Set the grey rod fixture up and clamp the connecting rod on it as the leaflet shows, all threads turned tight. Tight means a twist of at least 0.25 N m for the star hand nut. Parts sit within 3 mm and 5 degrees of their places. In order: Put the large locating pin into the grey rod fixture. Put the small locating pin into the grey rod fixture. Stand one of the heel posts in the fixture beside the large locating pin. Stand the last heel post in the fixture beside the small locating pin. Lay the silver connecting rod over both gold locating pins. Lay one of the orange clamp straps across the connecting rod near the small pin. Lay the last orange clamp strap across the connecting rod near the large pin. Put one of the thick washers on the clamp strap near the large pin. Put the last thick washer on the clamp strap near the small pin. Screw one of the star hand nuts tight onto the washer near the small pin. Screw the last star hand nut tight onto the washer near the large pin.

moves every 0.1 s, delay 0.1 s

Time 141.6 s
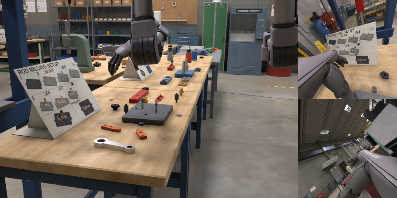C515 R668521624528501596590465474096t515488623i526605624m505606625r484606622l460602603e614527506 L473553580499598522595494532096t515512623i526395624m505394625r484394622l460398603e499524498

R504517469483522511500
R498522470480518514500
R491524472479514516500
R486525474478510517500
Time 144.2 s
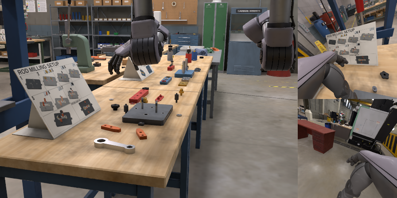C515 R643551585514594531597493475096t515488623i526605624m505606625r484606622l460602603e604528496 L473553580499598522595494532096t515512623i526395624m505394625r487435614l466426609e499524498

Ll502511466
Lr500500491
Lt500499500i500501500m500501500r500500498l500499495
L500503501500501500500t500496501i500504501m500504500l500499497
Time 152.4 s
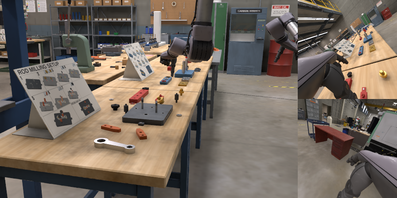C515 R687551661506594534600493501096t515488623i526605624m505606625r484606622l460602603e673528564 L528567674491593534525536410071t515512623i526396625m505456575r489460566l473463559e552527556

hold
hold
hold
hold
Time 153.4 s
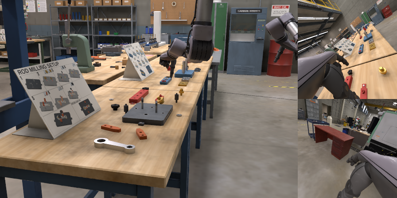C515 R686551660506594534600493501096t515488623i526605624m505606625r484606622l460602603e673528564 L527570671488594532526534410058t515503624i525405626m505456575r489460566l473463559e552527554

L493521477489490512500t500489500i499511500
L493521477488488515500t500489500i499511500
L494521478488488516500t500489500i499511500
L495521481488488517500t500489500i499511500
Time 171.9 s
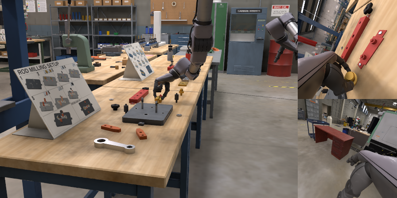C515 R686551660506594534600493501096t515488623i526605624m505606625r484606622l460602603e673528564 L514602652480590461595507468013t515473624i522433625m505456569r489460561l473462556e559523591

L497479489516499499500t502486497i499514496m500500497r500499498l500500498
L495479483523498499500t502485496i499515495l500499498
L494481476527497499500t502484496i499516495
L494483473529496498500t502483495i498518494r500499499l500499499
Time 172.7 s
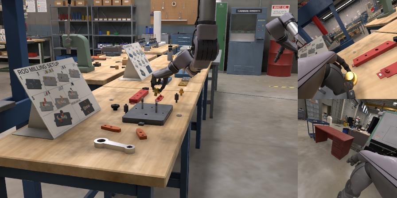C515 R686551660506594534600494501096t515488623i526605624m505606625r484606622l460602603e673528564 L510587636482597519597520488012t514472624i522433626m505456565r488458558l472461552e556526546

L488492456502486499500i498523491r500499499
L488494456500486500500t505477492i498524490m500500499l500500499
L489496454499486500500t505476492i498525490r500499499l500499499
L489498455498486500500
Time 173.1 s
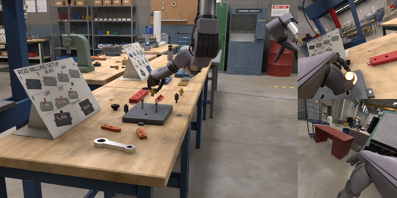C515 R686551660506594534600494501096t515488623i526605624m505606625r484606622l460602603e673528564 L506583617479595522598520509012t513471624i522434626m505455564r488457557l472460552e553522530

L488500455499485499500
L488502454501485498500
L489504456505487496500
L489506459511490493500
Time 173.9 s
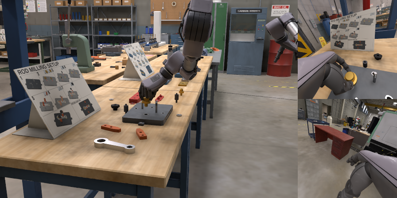C515 R686551660506594534600494501096t515488623i526605624m505606625r484606622l460602603e673528564 L498587581484592536591499542012t513471624i522433626m505455564r488457557l472460551e540504505

L500513498
L501509500t506476492m500500499r500500499
L499504499
L499501500500500499500
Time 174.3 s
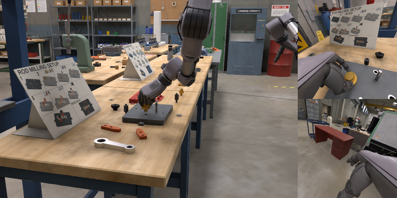C515 R686551660506594534600493501096t515488623i526605624m505606625r484606622l460602603e673528564 L498592580486590542590494543012t514471624i522433626m505455563r488457556l472460551e540503504

L500500500
hold
hold
L501501501496500501500
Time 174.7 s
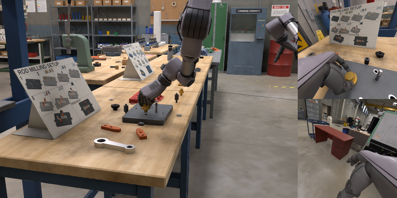C515 R686551660506594534600493501096t515488623i526605624m505606625r484606622l460602603e673528564 L498593579487590542590493543012t514471624i522433626m505455563r488457556l472460551e539503504

L501503502493500501500
L501506503494500501500
L501508501496500501500
L501509500
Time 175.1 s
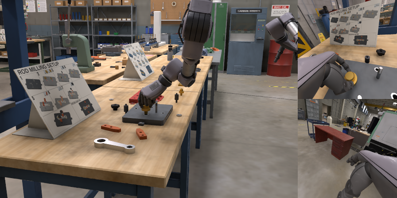C515 R686551660506594534600493501096t515488623i526605624m505606625r484606622l460602603e673528564 L498595580486593535590497543012t514471624i522433626m505455563r488457556l472460551e541506507

L500509500
L500509500
L500508500
hold
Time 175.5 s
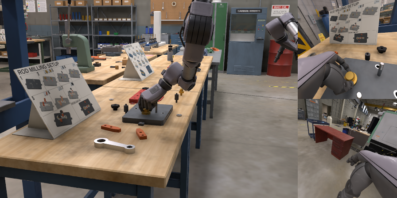C515 R686551660506594534600493501096t515488623i526605624m505606625r484606622l460602603e673528564 L498599580486593534590498543012t515471624i522433626m505455563r488457556l472460551e542508509

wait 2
L500501500t504482495i498520493
Lt501494498i499507498
L500500500t500501500i500499500
hold
Lt500501500i500499500
Lt500501500i500499500
Lt500503500i500497500
Lt501508500i501494500m500501503r500501503l500501502
Lt501510500m500501507r500501505l500501504
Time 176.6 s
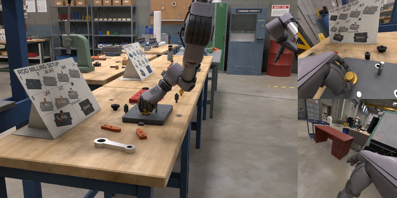C515 R686551660506594534600493501096t515488623i526605624m505606625r484606622l460602603e673528564 L498600580486593535590498543016t514474624i522430626m505455563r488457556l472460551e543509510

Lt500506500m500501509r500501505l500501504
Lt500502500r500501505l500501504
Lm500500505r500501505l500501504
Lr500501504l500501503
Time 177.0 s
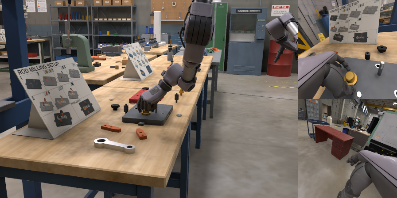C515 R686551660506594534600493501096t515488623i526605624m505606625r484606622l460602603e673528564 L498600580486593535590498543026t515482624i523425626m505457571r488458561l473461556e543509510

Lr500501503l500501502
Ll500501501
L500499500
L500498500
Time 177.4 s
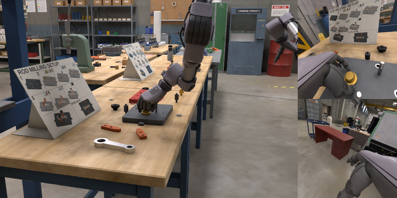C515 R686551660506594534600493501096t515488623i526605624m505606625r484606622l460602603e673528564 L498600580486593535590498543026t515482624i523425626m505457574r489460566l473462559e543509510

L500496500
L500491500
L500482500
L500474501499501501500
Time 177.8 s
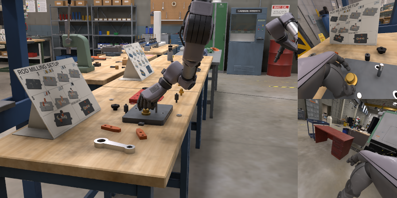C515 R686551660506594534600493501096t515488623i526605624m505606625r484606622l460602603e673528564 L498596580486593535590498543026t515482624i523425626m505457574r489460566l473463559e542508509

L503469507496504503500
L507467515493508506500
L511474523490512509500
L513485528488515510500
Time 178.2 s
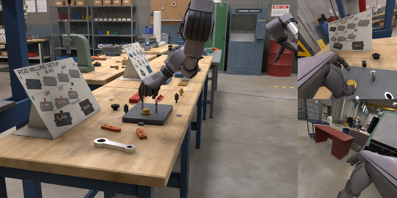C515 R686551660506594534600493501096t515488623i526605624m505606625r484606622l460602603e673528564 L500583584483594529593507535026t515482624i523425626m505457574r489460566l473463559e542505506

L513497528489513508500
L512505524491510506500
L509508517494507504500
L506508512497504502500
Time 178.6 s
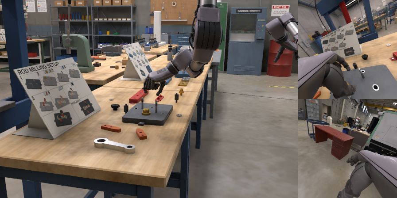C515 R686551660506594534600493501096t515488623i526605624m505606625r484606622l460602603e673528564 L504582595477596517597521516026t515482624i523425626m505457574r489460566l473463559e551513514

L503507508
L501505504
hold
hold
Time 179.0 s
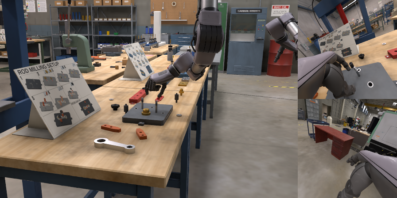C515 R686551660506594534600493501096t515488623i526605624m505606625r484606622l460602603e673528564 L506585598476596516597522513026t515482624i523425626m505457574r489460566l473463559e553516518

L500500500
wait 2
Lt500503501i500496501m500500505
Lt500512502i501486502m500495523
Lt500522501i502477500m500472544
Lt500525498i502478498m500448544
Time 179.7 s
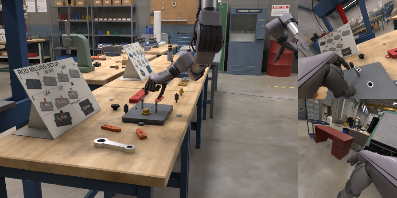C515 R686551660506594534600493501096t515488623i526605624m505606625r484606622l460602603e673528564 L506585598476596516597522514039t515489626i524416628m505456589r489460566l473463559e553516518

Lt500519497i502483497m500445527
Lm500462507
Lm500483500
hold
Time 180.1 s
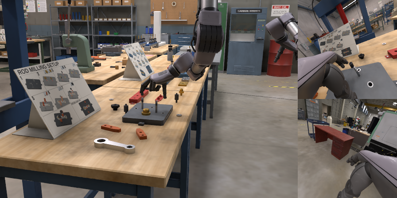C515 R686551660506594534600493501096t515488623i526605624m505606625r484606622l460602603e673528564 L506585597476596516597522514096t515512623i526396625m505397626r489460566l473463559e553516518

L501500501t500499501i500502501m500502500
L503499506t500495502i500505501m500507500
L506498512500501500500t500492502i499508501m500510500
L510496521499504500500t500489501i499509500m500511500
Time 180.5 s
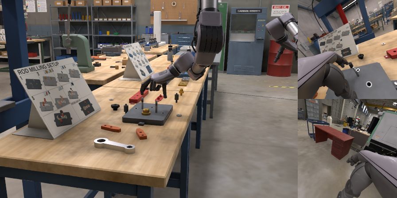C515 R686551660506594534600493501096t515488623i526605624m505606625r484606622l460602603e673528564 L506585599476596516597522513096t515511623i525399626m505398625r489460566l473463559e554516519

L513495529499506500500t500489500i499509499m500511500
L516494537499510500500i499509499m500511500
L519495541500515500500i499509500m500511500
L519496540501518500500t500498498i499509500m500511500
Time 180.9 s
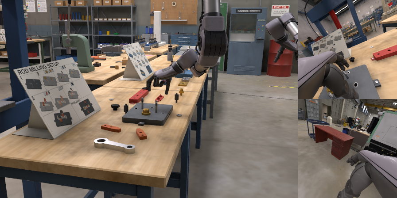C515 R686551660506594534600493501096t515488623i526605624m505606625r484606622l460602603e673528564 L511583611478596517597522504071t515497626i524411625m505411625r489460566l473463559e559520526

L518497539501520500500t500495500i499510500m500511500
L517497538502522500500t500491500i499511500m500507500
L517498538502523501500t500489500i500505500m500505500
L517499537502523503500t500489500i500505500m500504500
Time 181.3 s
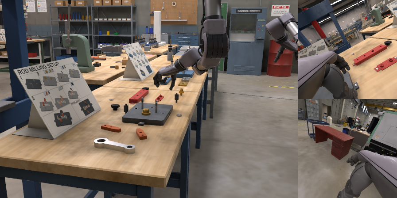C515 R686551660506594534600493501096t515488623i526605624m505606625r484606622l460602603e673528564 L520581631484596525593523471051t515490624i523425626m505425625r489460566l473463559e562523533

L517499536501523503500t500489500i500503500
L517500536500524504500t500496500i500506499m500504499
L516501535500524505500t500501500i500501500m500501500
L516501535500525505500t500499500
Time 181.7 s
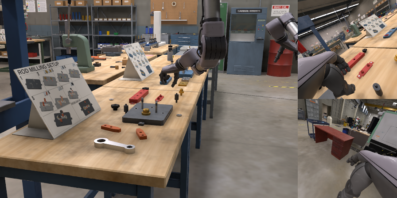C515 R686551660506594534600493501096t515488623i526605624m505606625r484606622l460602603e673528564 L527581647488595530576528442036t515480624i523430625m505429625r489460566l473463559e562525539

L516501535500525505500t500495499i500501500m500501500
L515502534500524506500t501486498i500506499m500506498r500500498l500500498
L516503534500525506500t500498500i500499500m500499500r500500501l500500501
L515504534499525506500r500500501l500500501
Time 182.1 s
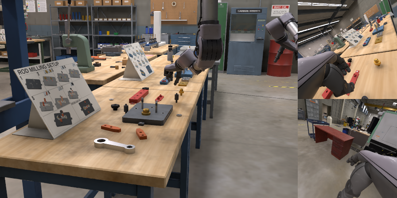C515 R686551660506594534600493501096t515488623i526605624m505606625r484606622l460602603e673528564 L534582663491594533547533418026t515473623i522432625m505432624r489460565l473463558e560527548

L514505533498523506500i500496501m500496501r500500501
L513505533495522505500i500499500
L514506532492521505500
L514507533488521504500
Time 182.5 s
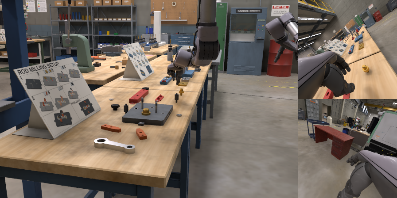C515 R686551660506594534600493501096t515488623i526605624m505606625r484606622l460602603e673528564 L540584678494595530514531406034t515477624i523429625m505429625r489460566l473463560e559528561

L515508534485521503500
L513509531485519501500
L512511528485515499500
L509510522488510499500
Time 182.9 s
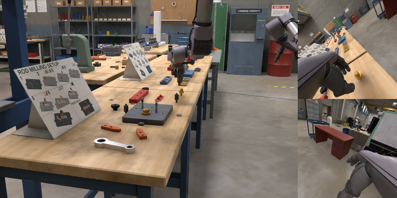C515 R686551660506594534600493501096t515488623i526605624m505606625r484606622l460602603e673528564 L546589691498599510484510402034t515477624i523429625m505429625r489460566l473463560e557525583

L507508516492506499500
L504508509496503500500
L503505506499502500500
hold
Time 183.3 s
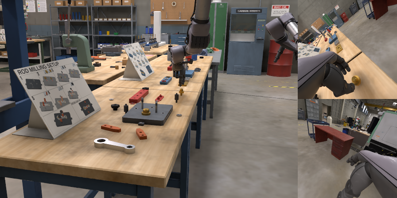C515 R686551660506594534600493501096t515488623i526605624m505606625r484606622l460602603e673528564 L548592697499600500476500403034t515477624i523429625m505429625r489460566l473463560e556520599

L500501501500500500500
hold
L500500500
hold
hold
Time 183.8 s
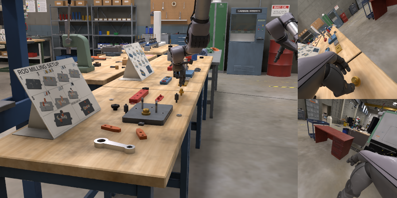C515 R686551660506594534600493501096t515488623i526605624m505606625r484606622l460602603e673528564 L548593698500600500476500403034t515477624i523429625m505429625r489460566l473463560e556519600

L500504500
L501507500
L501510500
L502511500
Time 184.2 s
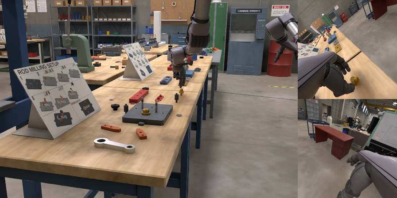C515 R686551660506594534600493501096t515488623i526605624m505606625r484606622l460602603e673528564 L549594698500600500476500403034t515477624i523429625m505429625r489460566l473463560e556519601

L501512500
L501510500
L500507500
L500505500
